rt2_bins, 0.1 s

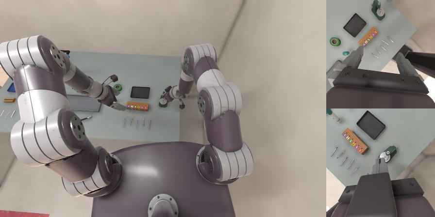R 515 -61 960, 42 37 -83, 68 -74 1, 3. L 423 185 1089, 17 -40 -90, -92 -39 0, 94. Camera 7 -5 1764, 46 -4 -89, -8 -100 0

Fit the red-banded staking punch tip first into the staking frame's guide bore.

0 133 127 132 139 121 133 255 128 128 128 128 128 128 0
